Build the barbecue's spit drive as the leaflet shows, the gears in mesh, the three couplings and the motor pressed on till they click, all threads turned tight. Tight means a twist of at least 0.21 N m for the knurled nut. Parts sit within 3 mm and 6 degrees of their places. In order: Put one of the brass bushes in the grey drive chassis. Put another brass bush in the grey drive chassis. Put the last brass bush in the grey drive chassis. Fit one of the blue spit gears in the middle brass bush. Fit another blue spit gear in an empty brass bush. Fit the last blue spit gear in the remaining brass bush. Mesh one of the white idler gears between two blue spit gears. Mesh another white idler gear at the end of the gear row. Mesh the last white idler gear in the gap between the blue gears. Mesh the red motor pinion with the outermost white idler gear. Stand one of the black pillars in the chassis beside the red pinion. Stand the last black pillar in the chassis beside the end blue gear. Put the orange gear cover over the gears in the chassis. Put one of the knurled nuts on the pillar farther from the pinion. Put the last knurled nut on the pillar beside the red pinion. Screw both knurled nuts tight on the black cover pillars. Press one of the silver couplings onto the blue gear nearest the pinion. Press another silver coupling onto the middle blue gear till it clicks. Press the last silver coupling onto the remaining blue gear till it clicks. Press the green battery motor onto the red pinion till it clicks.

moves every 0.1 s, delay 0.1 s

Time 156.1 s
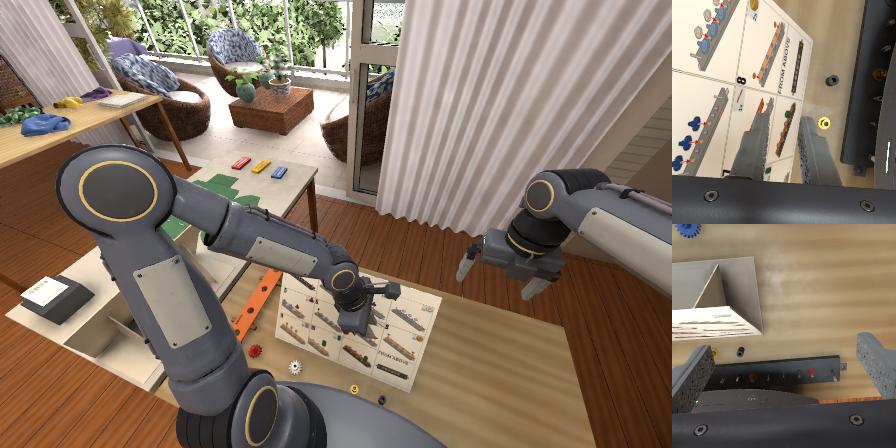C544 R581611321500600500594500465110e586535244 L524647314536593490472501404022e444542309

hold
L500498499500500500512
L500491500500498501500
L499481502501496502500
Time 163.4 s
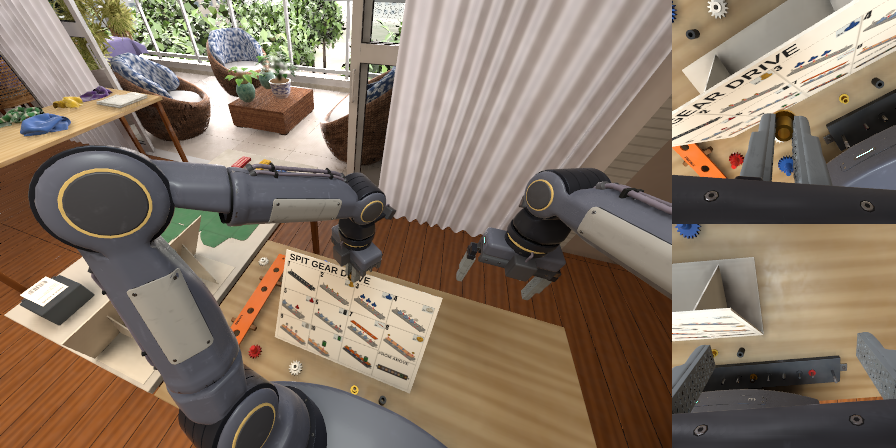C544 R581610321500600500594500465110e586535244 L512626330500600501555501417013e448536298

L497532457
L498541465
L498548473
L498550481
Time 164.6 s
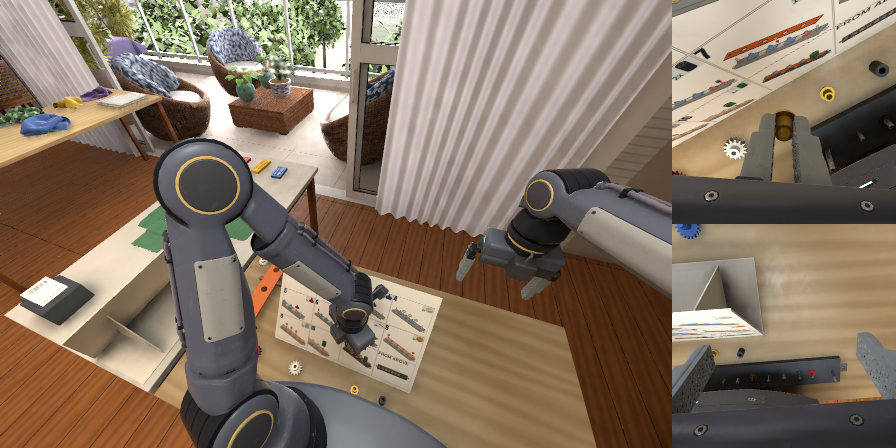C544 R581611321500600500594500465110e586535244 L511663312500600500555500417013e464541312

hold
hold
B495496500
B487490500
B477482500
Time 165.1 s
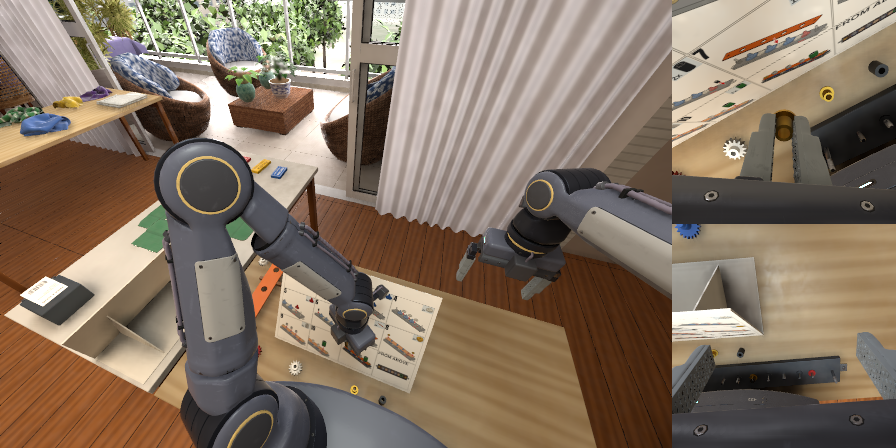C545 R581611320500600499594500465110e587535242 L511663311500600500555500417013e465541310

B468475500
B460469500
B455465500
B449461500
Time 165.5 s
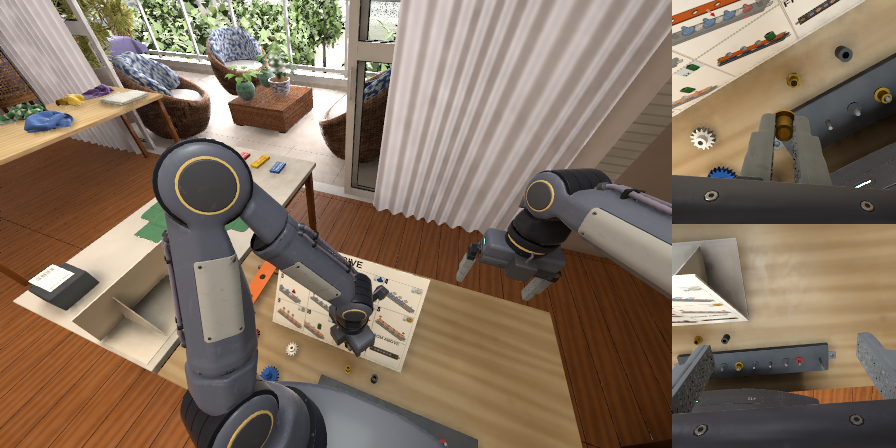C545 R581610320500600500594500465110e587535240 L511663311500600500555500417013e465541308

B448459500
B446458500
B448459500
B450461500
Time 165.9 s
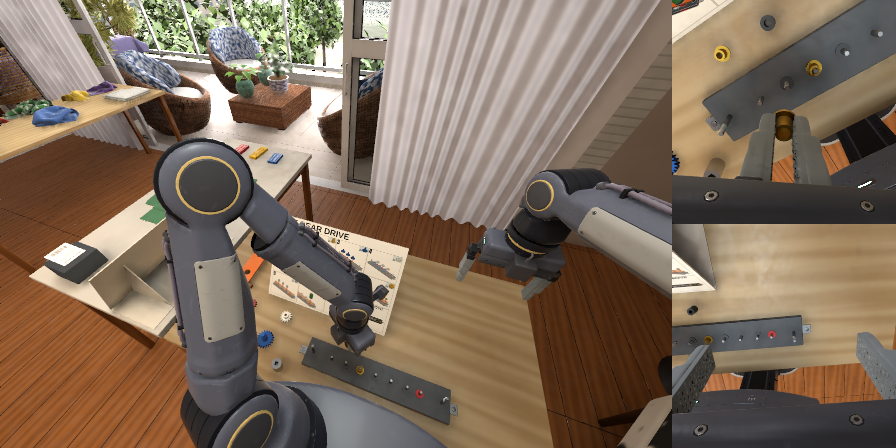C544 R581611320500600500594500465110e587535241 L511663312500600500555500417013e465541309

B456466500
B462471500
B469476500
B479484500
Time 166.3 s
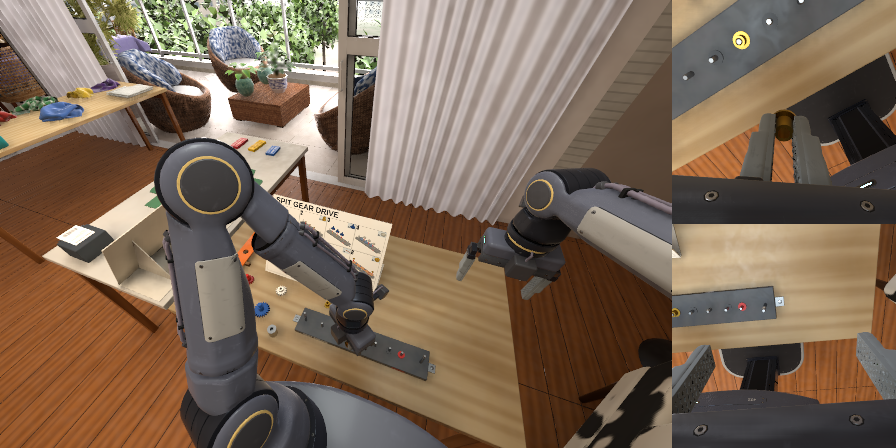C544 R581611321500600500594500465110e587535243 L511663312500600500555500417013e465541312

B488491500
hold
hold
hold
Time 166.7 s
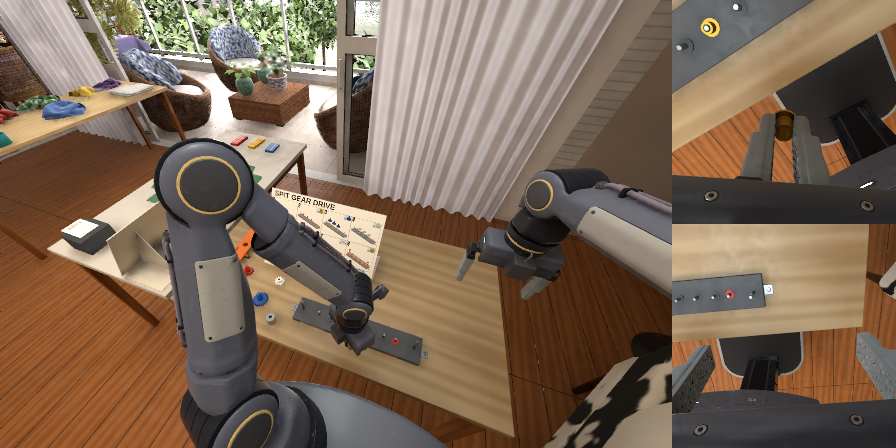C544 R580611321500600500594500465110e586535245 L511663312500600500555500417013e464541313

hold
hold
L499499499
hold
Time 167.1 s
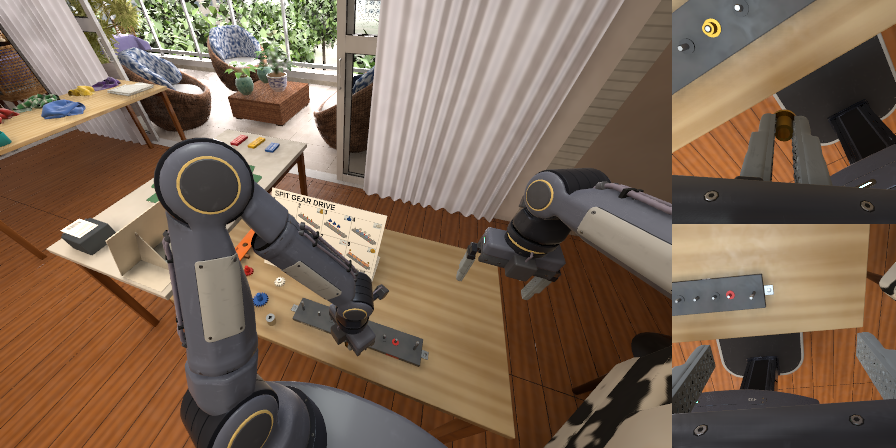C544 R581611321500600500594500465110e586535244 L511663312500600500555500417013e464541313

hold
hold
L504505504
L509512510
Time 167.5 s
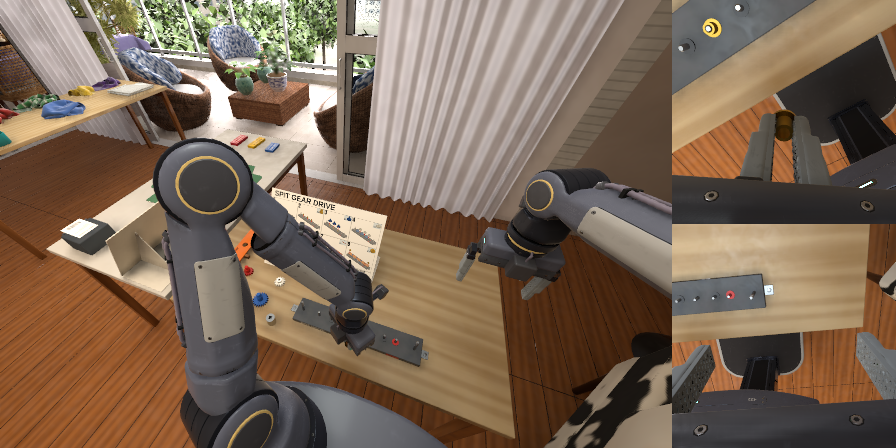C544 R581611321500600500594500465110e586535244 L511663312500600500555500417013e465542313

L516520517
L520526521
L524532525
L526534527
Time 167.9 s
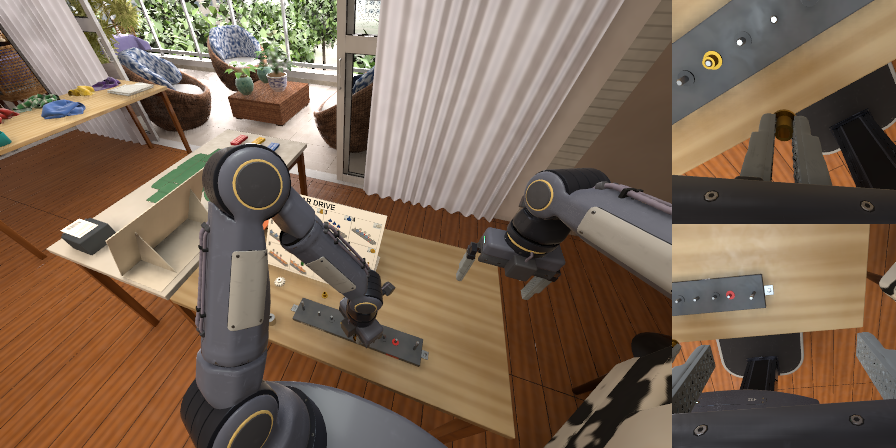C544 R581611321500600500594500465110e586535244 L519674321499600499555500417013e477550323

L524533526
L520529522
L514523516
L509517510
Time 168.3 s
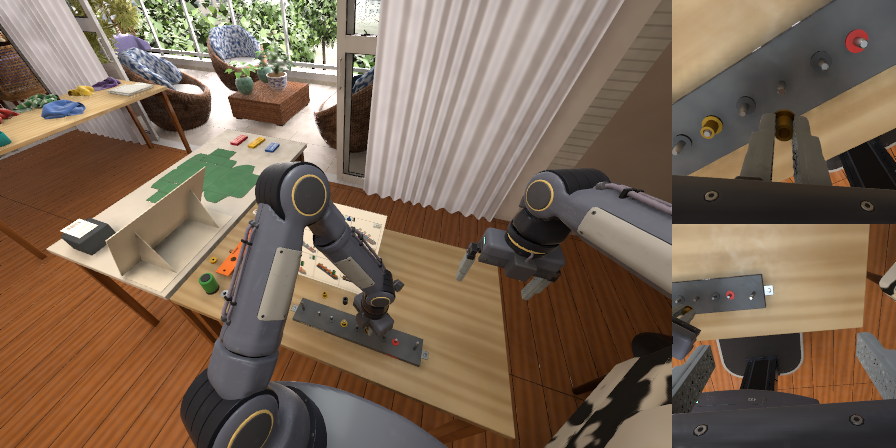C544 R581611320500600500594500465110e586535244 L528686330499600500555500417013e487561331

L504509504
hold
hold
hold
L499501500
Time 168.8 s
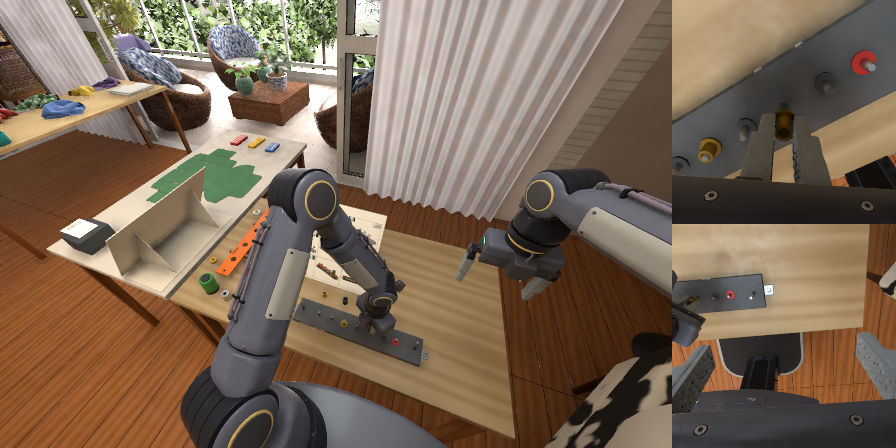C544 R581611320500600500594500465110e586535244 L529689331500600500555500417013e489563332

L499503499
L499505499
L500505499
L500506499
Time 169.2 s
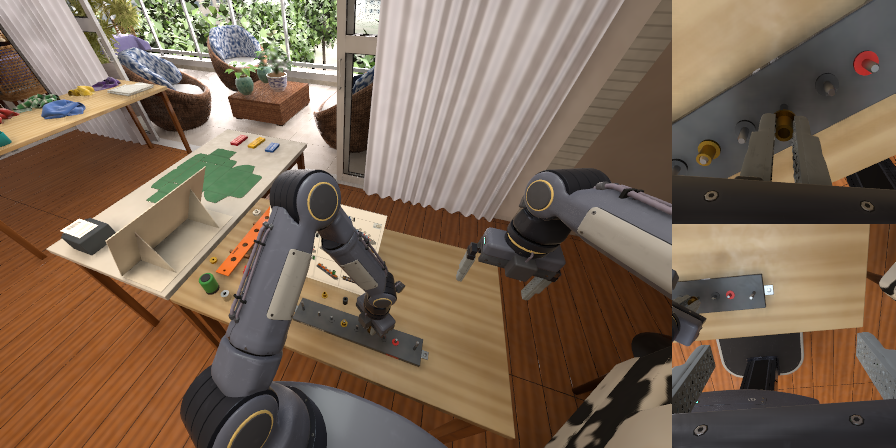C544 R581611320500600500594500465110e586535244 L529691331500600500555500417013e490564332

L499506499
L499506500
L499507499
L499507499
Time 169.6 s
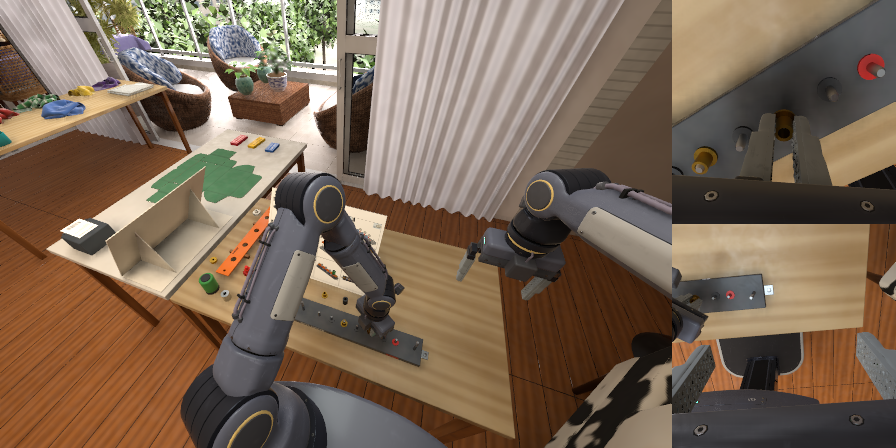C544 R581611320500600500594500465110e586535244 L529694331500600500555500417013e492566333

L499507499
L499506499
L499504499
hold
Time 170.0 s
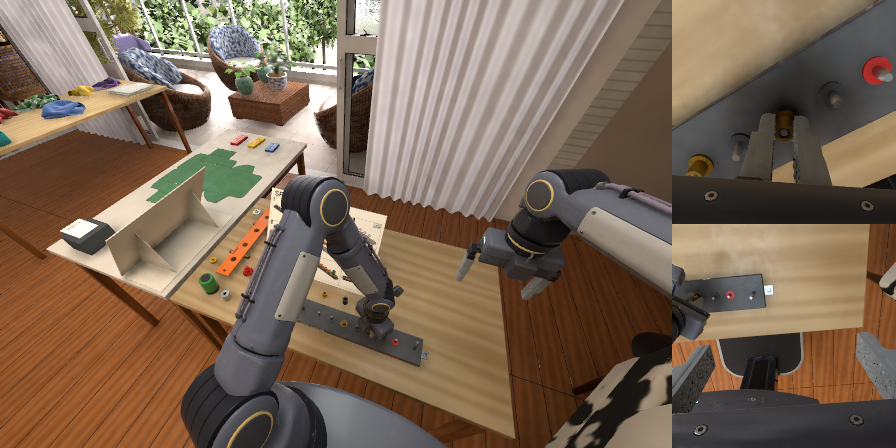C544 R581611320500600500594500465110e586535244 L529696331500600500555500417013e494568333

hold
hold
L499500499500500500510
hold
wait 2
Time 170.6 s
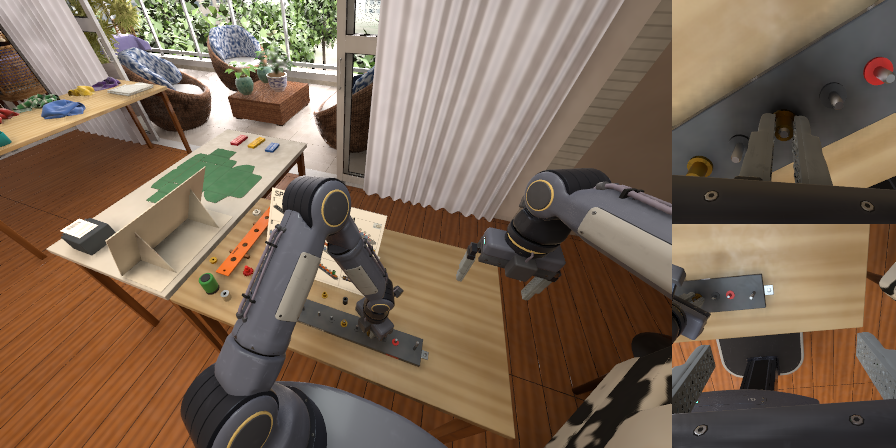C544 R581611320500600500594500465110e586535244 L529697331500600500555500417023e494568333

hold
hold
L500491500
L499483500500499500500
L495479503500497500500
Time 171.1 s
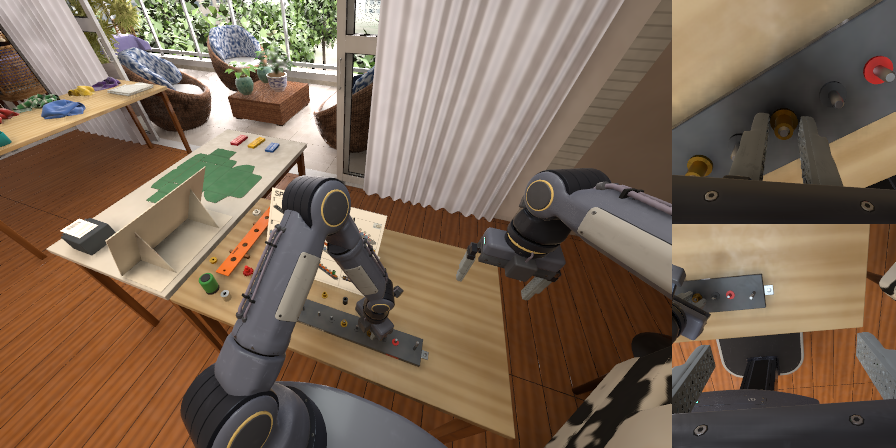C544 R580611320500600500594500465110e586535244 L529694331500600500556500417023e492566333

L489481508500494500511
L481483517500492500500
L473486524500489500500e465493506
L467490529500488500500
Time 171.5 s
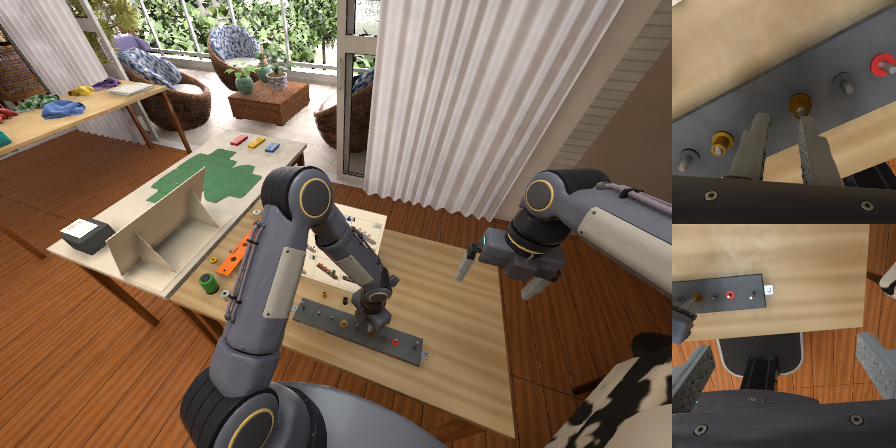C544 R581611320500600500594500465110e586535244 L524687337500600500563500422023e481561333

L464493532500487500500
L464496533500487500500
L463499534500486500500
L464503533500486500500
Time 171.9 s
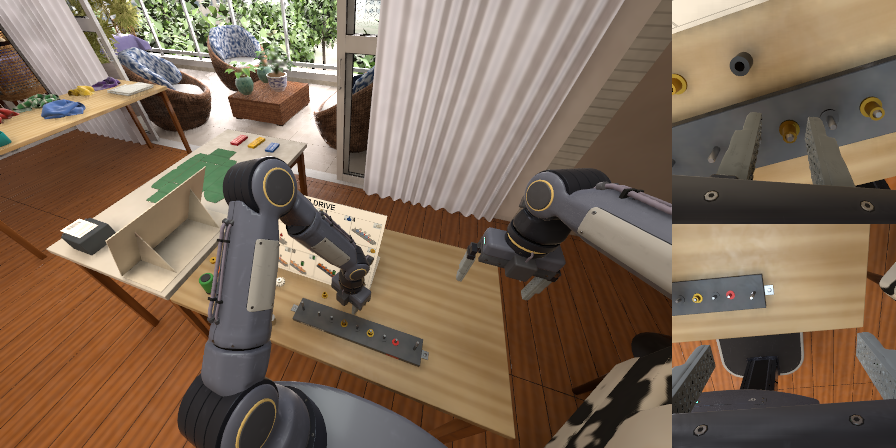C544 R581611320500600500594500465110e586535244 L509685350500600500577500436034e467561335

L465507531501487500500
L469510528501489500500
L475513523500490500500
L484514514500493500500
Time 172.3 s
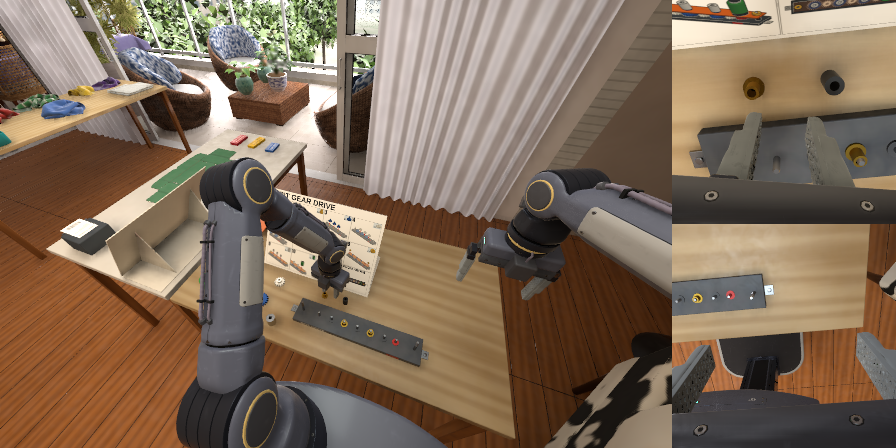C544 R581611320500600500594500465110e586535244 L496688363500600500587500450034e460565338

L491513507501495500500
L497507502501497500500
L499502500
hold
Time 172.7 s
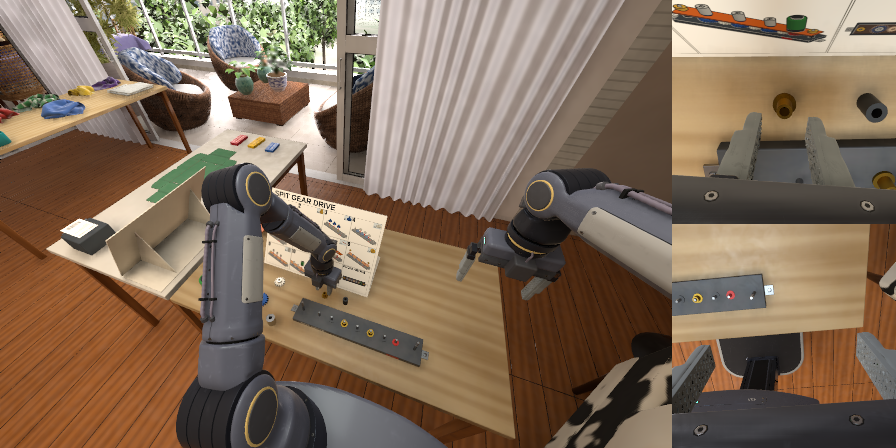C544 R581611320500600500594500465110e586535244 L492692366500600500590500456034e460567340

hold
L500506500
L501512500
L501516500
L500515499
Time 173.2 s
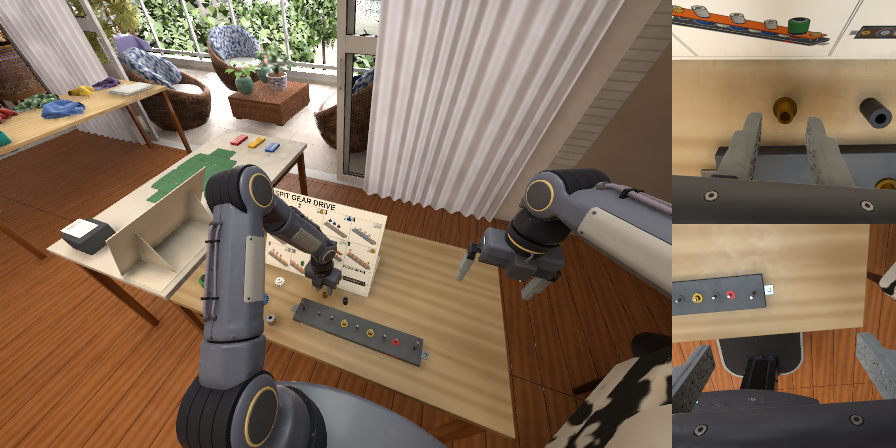C544 R581611320500600500594500465110e586535244 L493696366500600500590500456034e461570342

L500511499
L500507499
L500503499
hold
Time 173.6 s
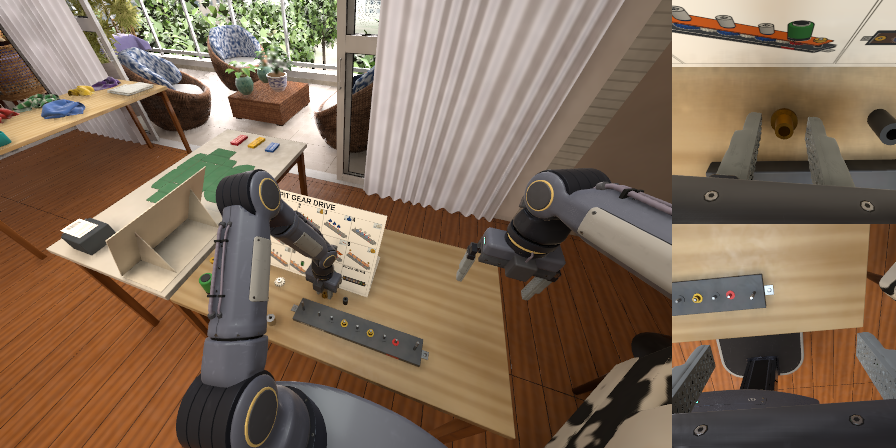C544 R581611320500600500594500465110e586535244 L493700366500600500590500456034e463573343

hold
L500499499500501500466
hold
hold
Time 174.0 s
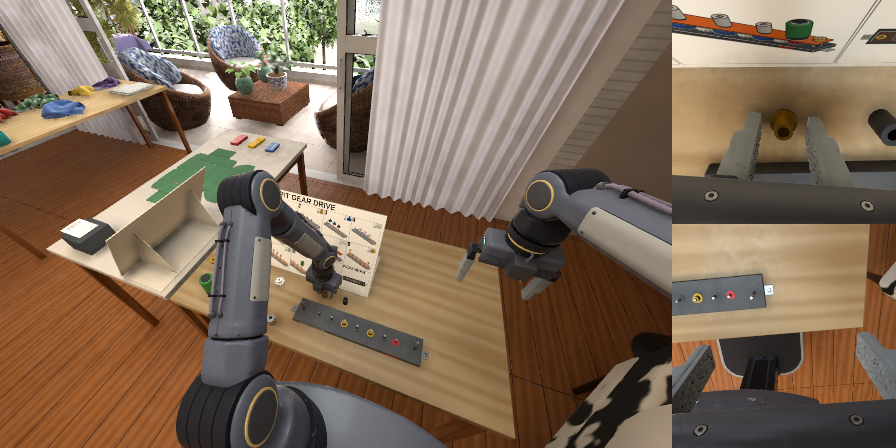C544 R581611320500600500594500465110e586535244 L493700366500600500589500455034e463573343

hold
hold
hold
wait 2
L499492499
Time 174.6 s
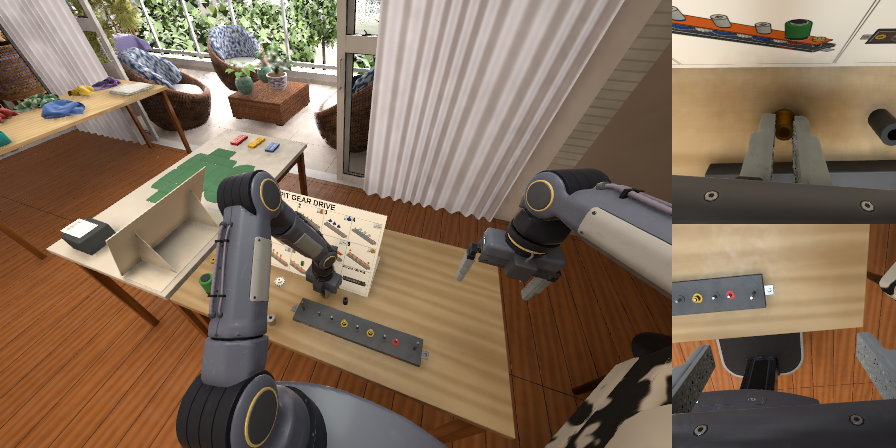C544 R581611320500600500594500465110e586535244 L493700366500600500589500455013e463573343

L499484498
L499477494
L498474488
L496476478e492479485
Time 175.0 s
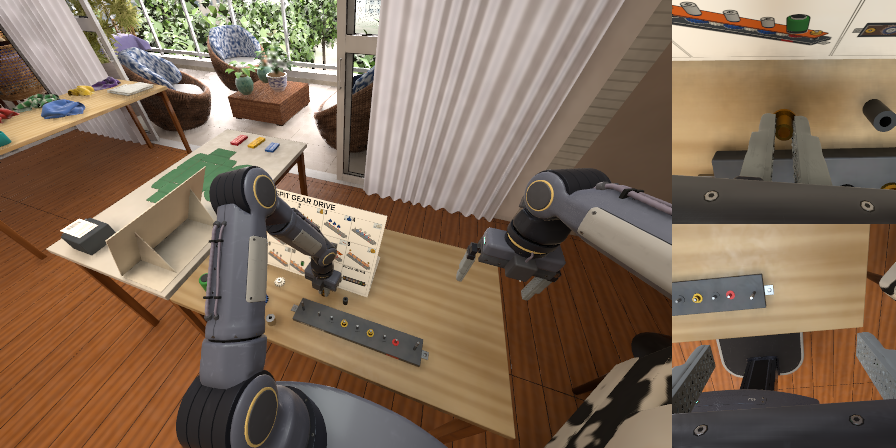C544 R581611320500600500594500465110e586535244 L492694365500600500589500455013e460566339

L494481469e494479484
L494490465
L494496467
L495501474
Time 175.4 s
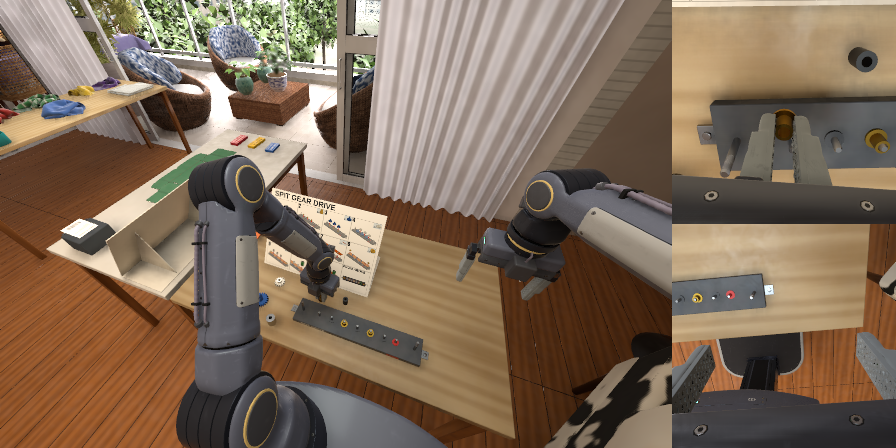C544 R581611320500600500594500465110e586535244 L490687352500600500589500455013e460558333

L497504483
L498504490
hold
hold
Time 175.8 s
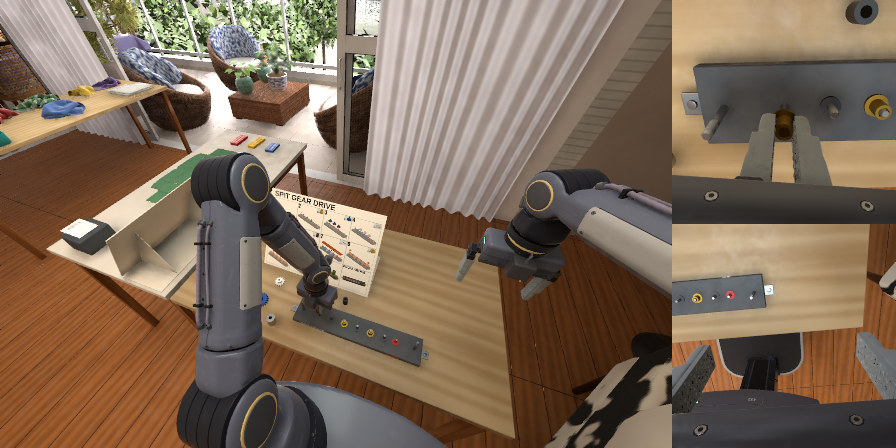C544 R581611320500600500594500465110e586535244 L489689346500600500589500455013e462558333

hold
L500502500
L500504500
L500505499
L500505499
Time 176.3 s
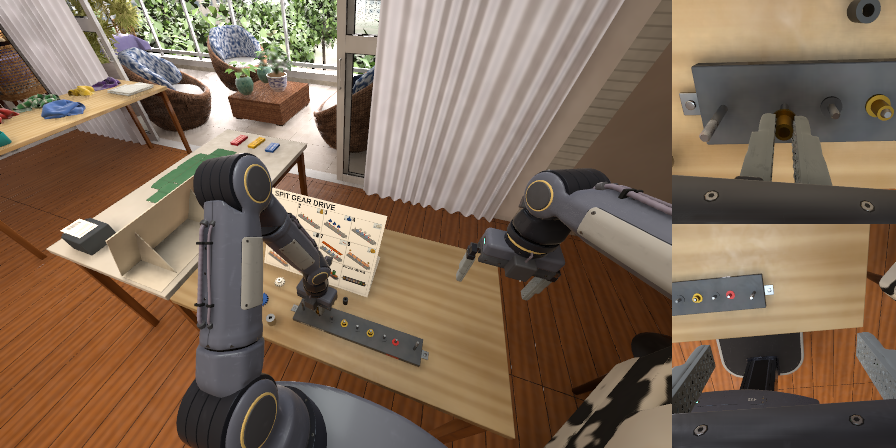C544 R581611320500600500594500465110e586535244 L489690346500600500589500455013e463559334

L500506499
L500506499
L500506499
L500506499
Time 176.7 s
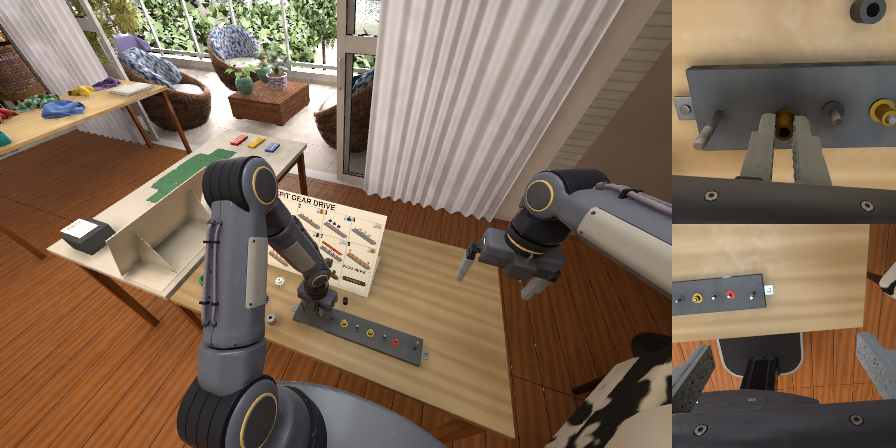C544 R581611320500600500594500465110e586535244 L489693346500600500589500455013e465561335

L500507499
L500507499
L499506499
L499504500
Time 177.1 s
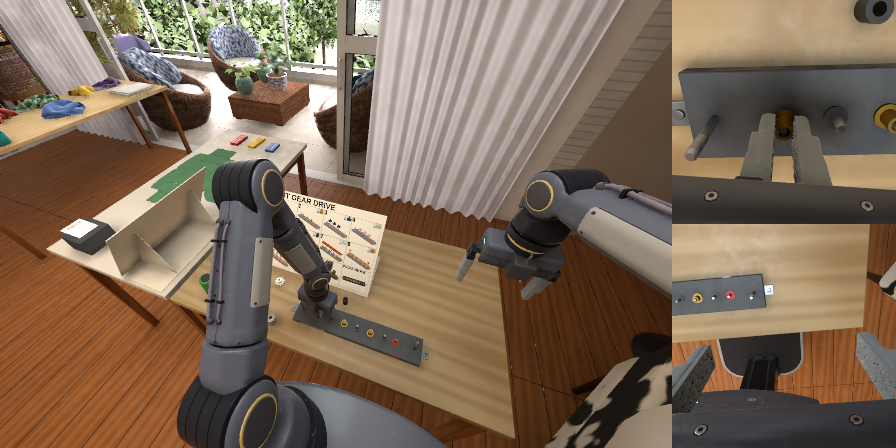C544 R581611320500600500594500465110e586535244 L489696346500600500589500455013e468563337

hold
L500500499
hold
hold
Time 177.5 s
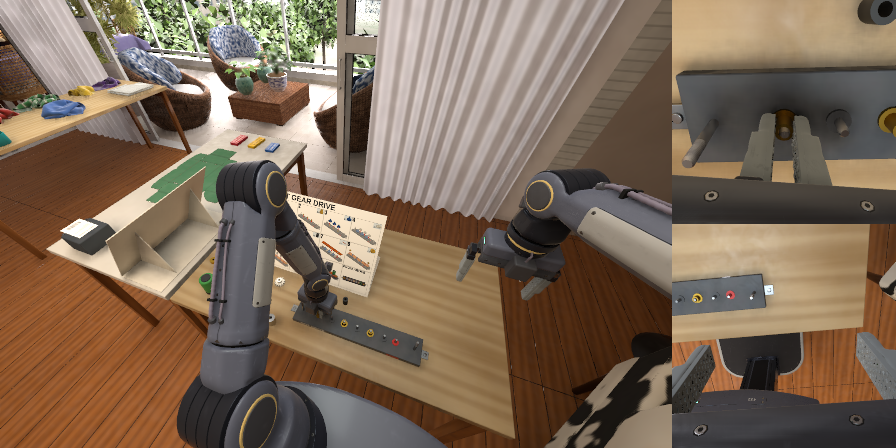C544 R581611320500600500594500465110e586535244 L489697346500600500589500455013e468563337

L500500499500500500510
hold
hold
hold
hold
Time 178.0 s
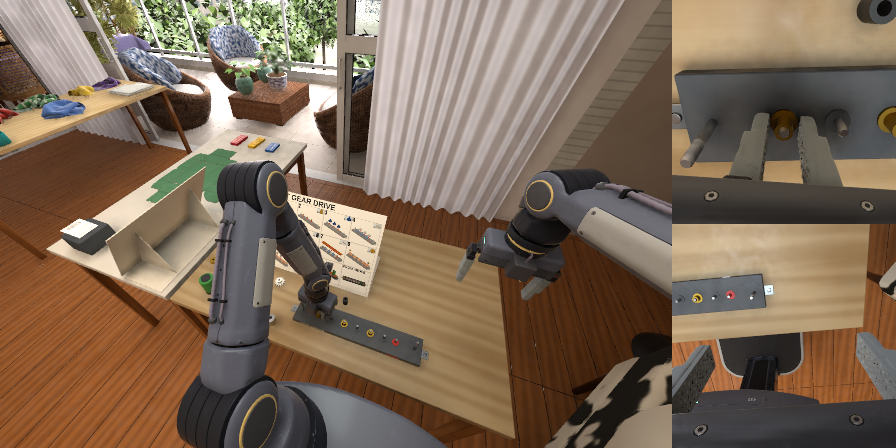C544 R581611320500600500594500465110e586535244 L489697346500600500589500455023e468563337

hold
L499490499
L499479500
L496468501
L490462502500499500517
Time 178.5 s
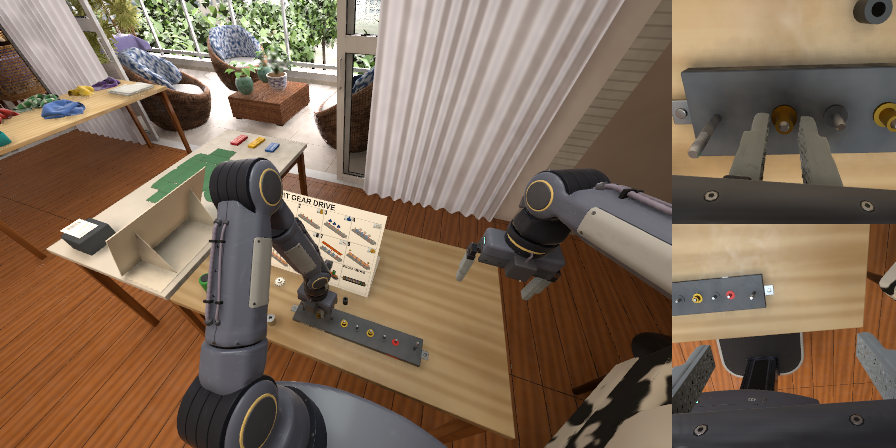C544 R581611320500600500594500465110e586535244 L489691346500600500589500455023e462558333

L478461505
L468465508
L457475511
L450485513
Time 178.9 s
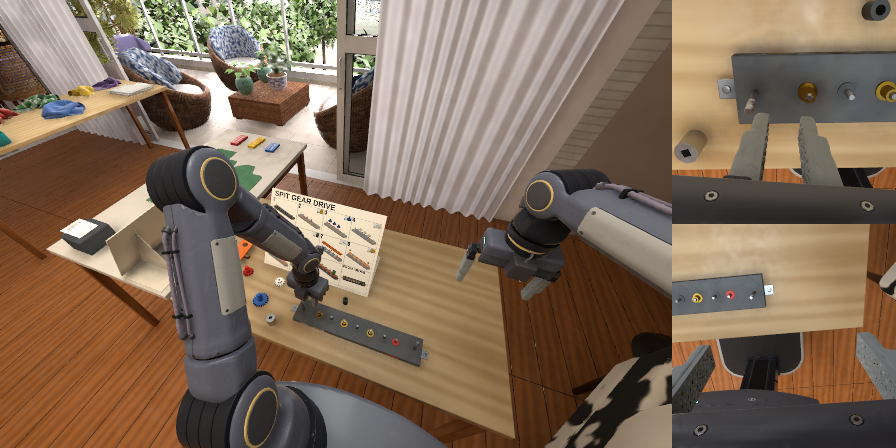C544 R581611320500600500594500465110e586535244 L479676349500600500590500456027e446550322

L445494515
L444501516
L445508515
L448514514
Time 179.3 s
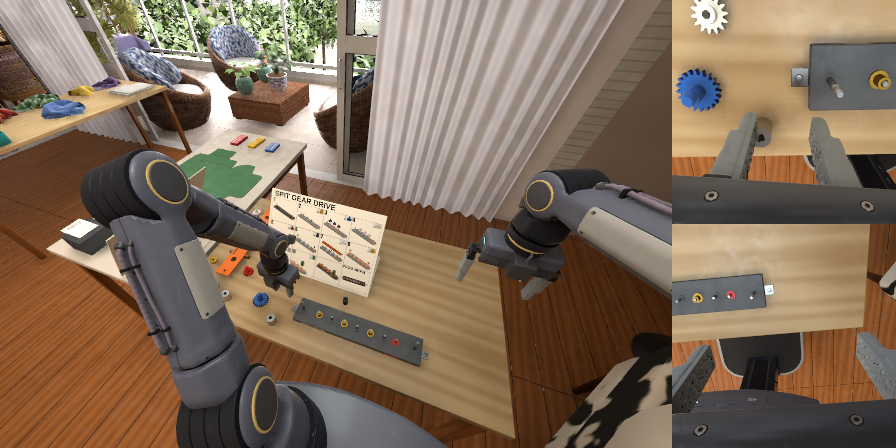C544 R581611321500600500594500465110e587535244 L456675356500600500590500456040e434551318

L456518512e478517507
L463520510
L476520506
L488517502
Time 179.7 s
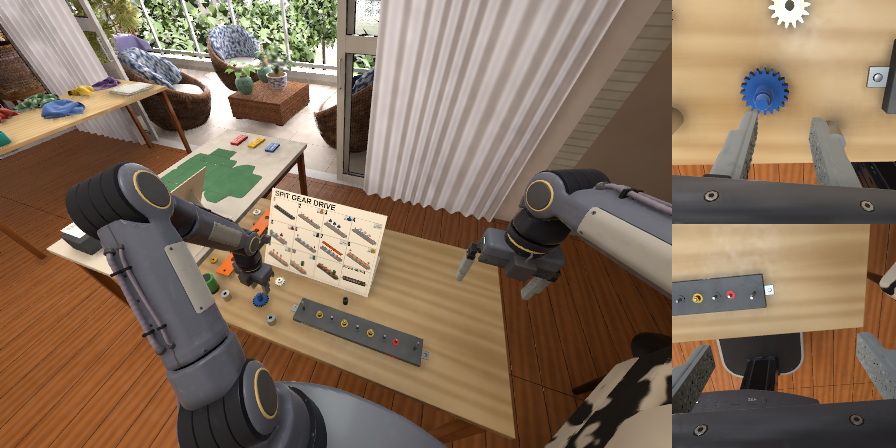C544 R581611320500600500594500465110e587535244 L439683361500600500590499456040e427558322

L496509500
L499502500
L500499499
hold
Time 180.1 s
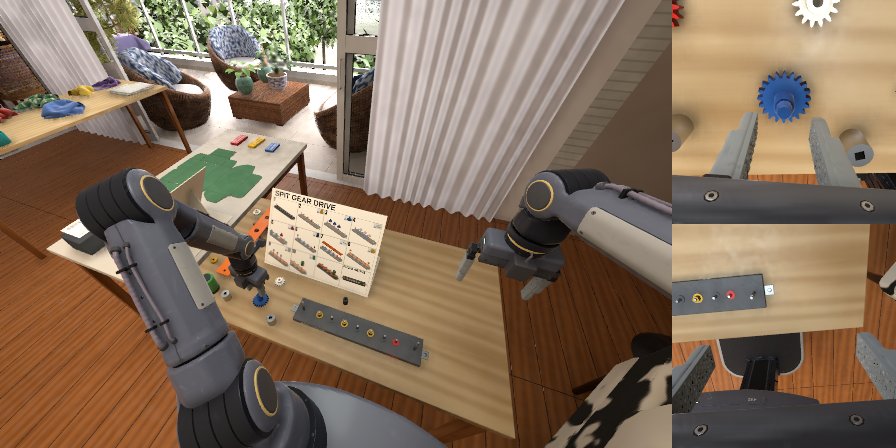C544 R581611320500600500594500465110e587535244 L437686361500600500590500456040e426560323

hold
hold
L501499499
hold
L501499499
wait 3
L500509500
L500519500
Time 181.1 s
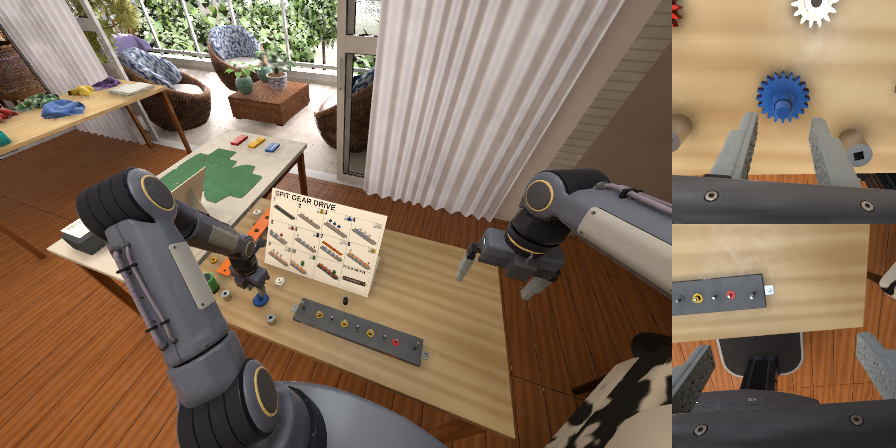C544 R581611320500600500594500465110e587535244 L437687361500600500590500456040e426561324

L500524500
L500523499
L501518499
L500512499
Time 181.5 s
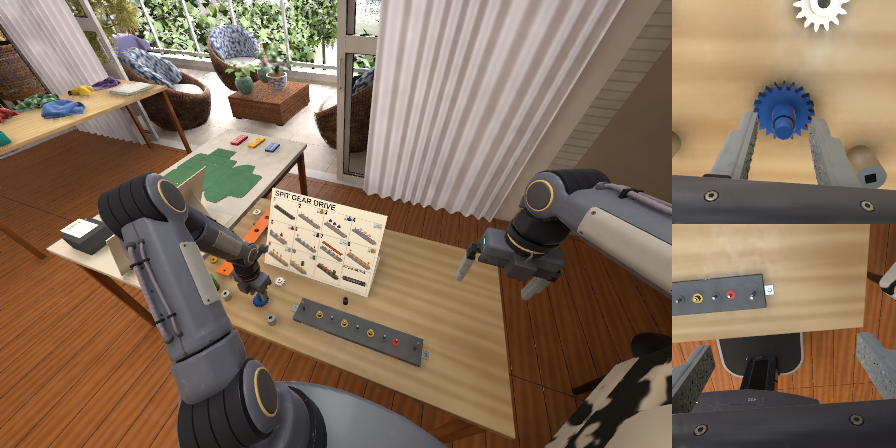C544 R581611320500600500594500465110e587535244 L437697362500600500590500456040e427568330

hold
L500501499
hold
L500499499500500500460
L500499499
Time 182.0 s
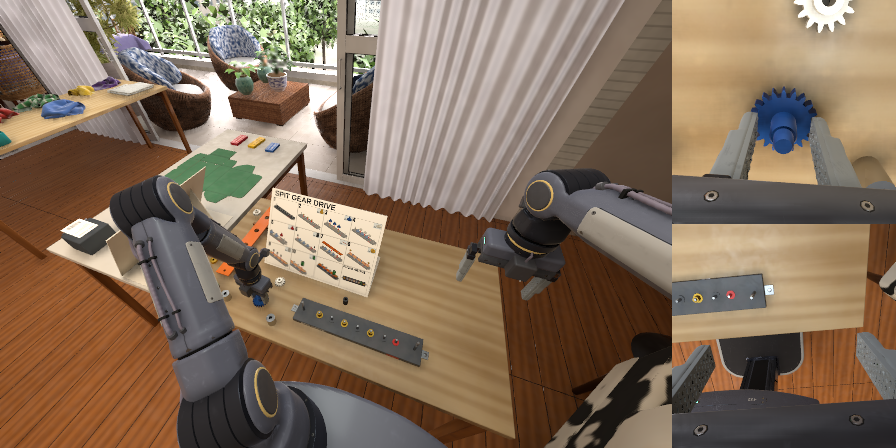C544 R581611320500600500594500465110e587535244 L437699362500600500590500456040e427569331

hold
hold
hold
hold
hold
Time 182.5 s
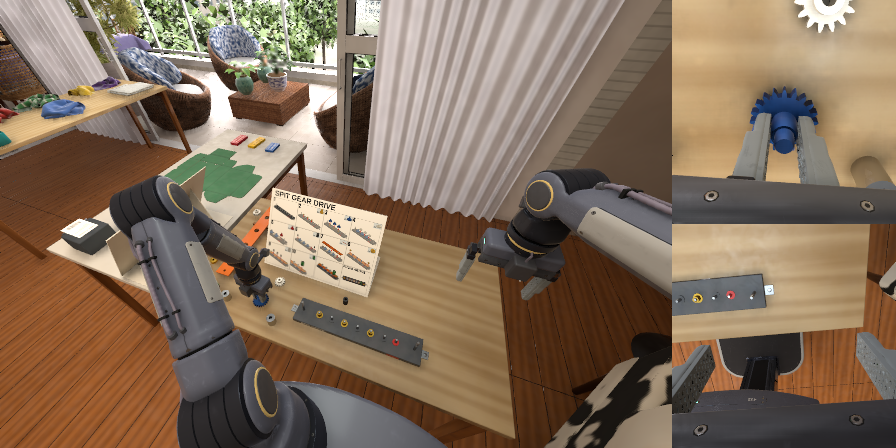C544 R581611320500600500594500465110e587535244 L437699362500600500590500456019e427569331

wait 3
L501491499
L503482498
L510475496500500499500
L519472493499501498500
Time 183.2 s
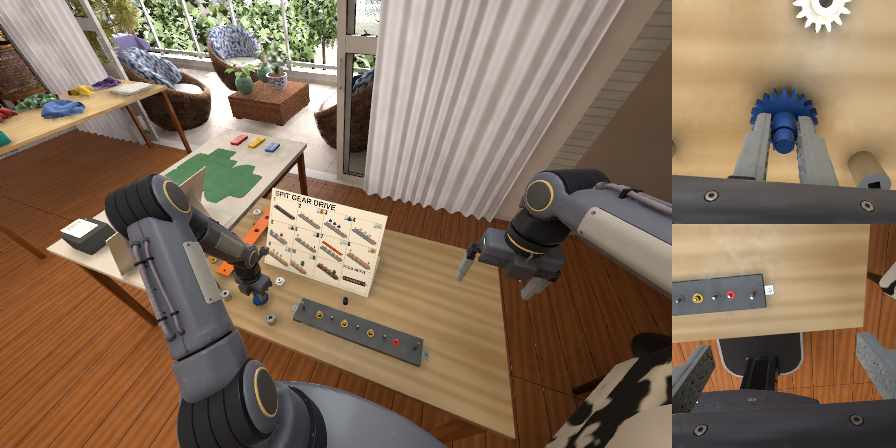C544 R581611320500600500594500465110e587535244 L438694361500600500590500456019e427564328

L531471490499501498500
L541473487499500498500
L547476484499500498500
L548480483498500497500
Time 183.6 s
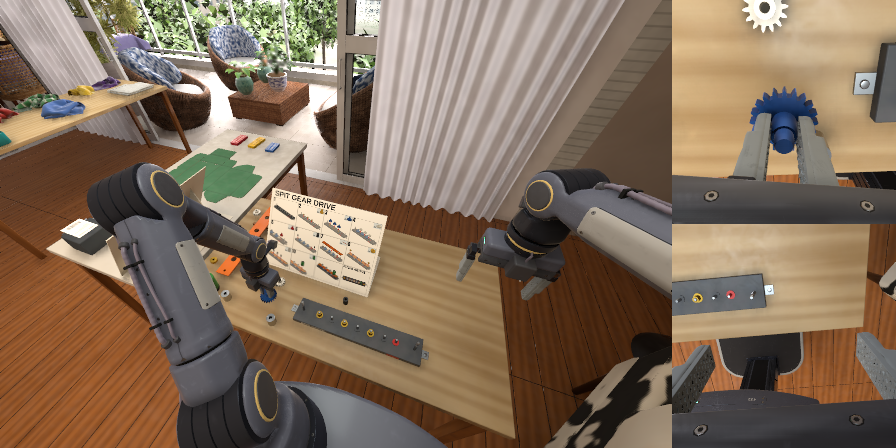C544 R581611320500600500594500465110e587535244 L451683357503600499590497456019e434555323

L550483483498500497500
L550486484498500497500e516493499
L552489483499500497500e518495502
L552492483499500497500
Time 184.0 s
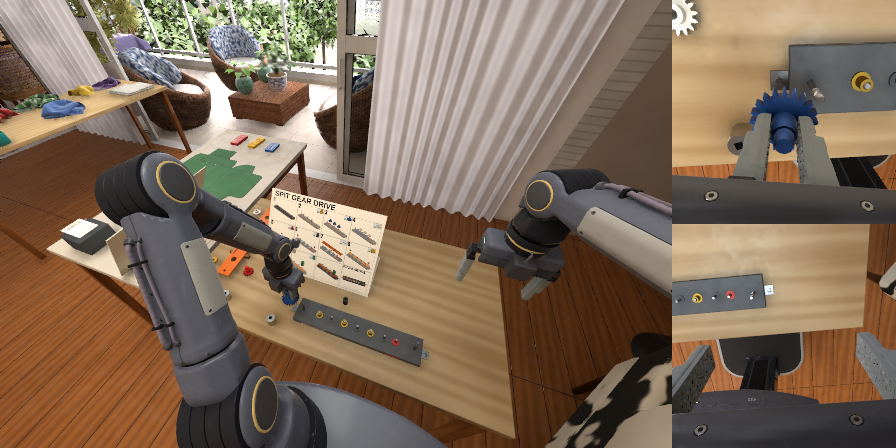C544 R581611320500600500594500465110e586535244 L472676351507600496589492456019e441551322

L552495483499500497500
L551499483498500497500
L550505483
L547512484499500497500
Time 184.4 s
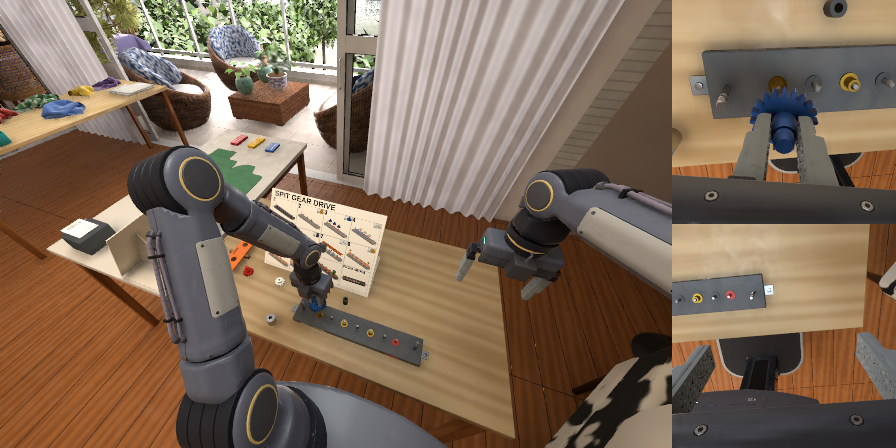C544 R581611320500600500594500465110e586535244 L494675344510599494589488456019e453552326

L537519488499500497500
L527524491
L514522495500500498500
L506518497
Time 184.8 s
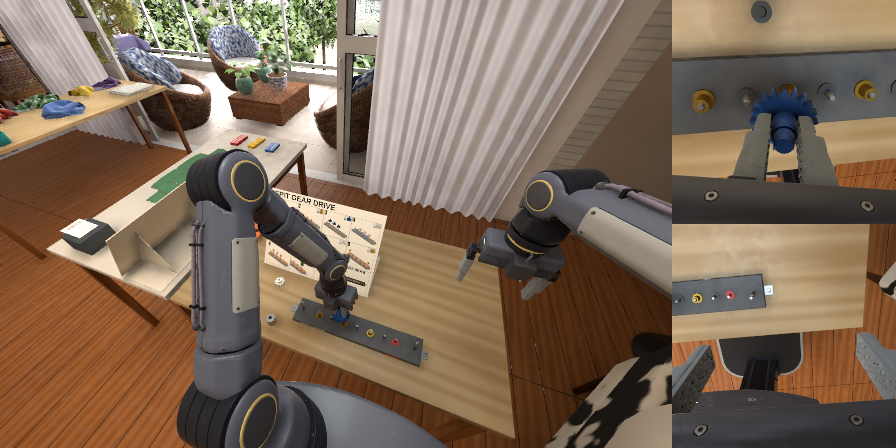C544 R581611320500600500594500465110e586535244 L508684339513599493589485456019e465558333

L501510498500500499500
L500503499
hold
hold
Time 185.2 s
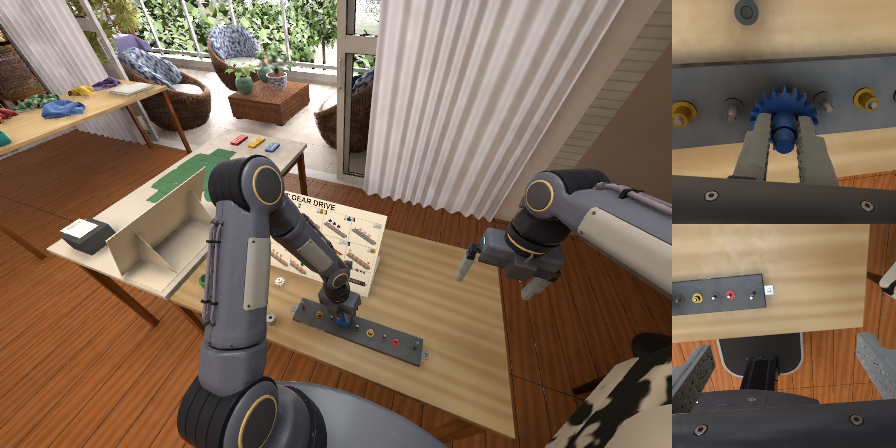C544 R581611320500600500594500465110e586535244 L509688339514599493589484456019e467560334

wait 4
L498504500
L497508501
L498508500
L500505499
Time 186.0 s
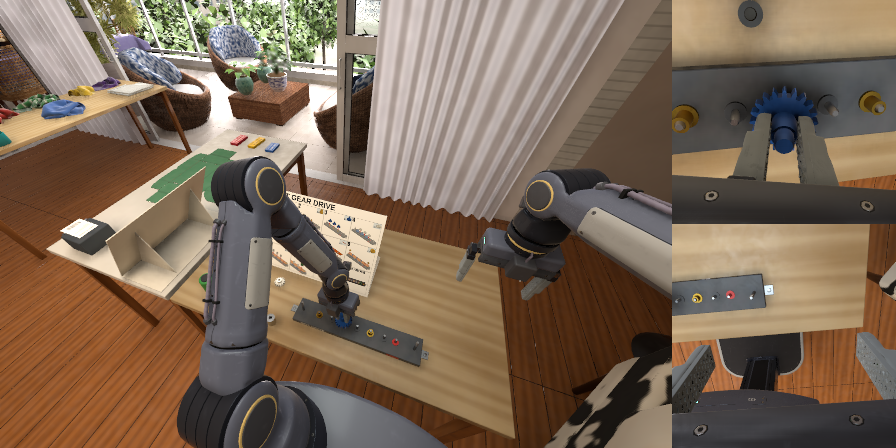C544 R581611320500600500594500465110e586535244 L508690340514599493589484456019e468561336

L503502497
L505502497
L504503497502500503500
L502502498503500506500
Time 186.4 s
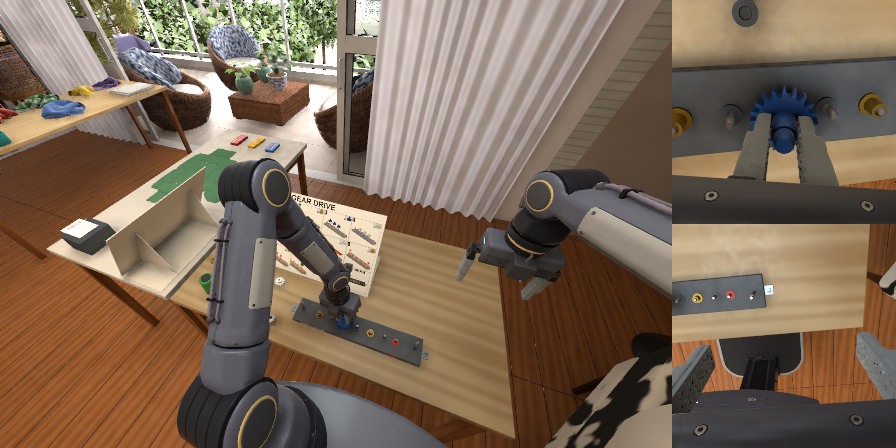C544 R581611320500600500594500465110e586535244 L509691339512599494589486456019e472561335

L500502498504500508500
L499502499504500509500
L499503500503500506500
L499504500502500503500
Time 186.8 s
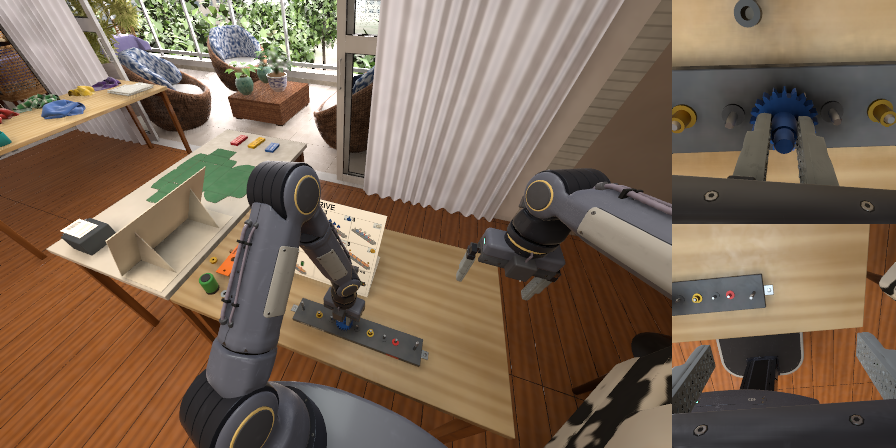C544 R580611320500600500594500465110e586535244 L509693339501600499590499456019e484560331

L499504499
L499502499
hold
L500500499
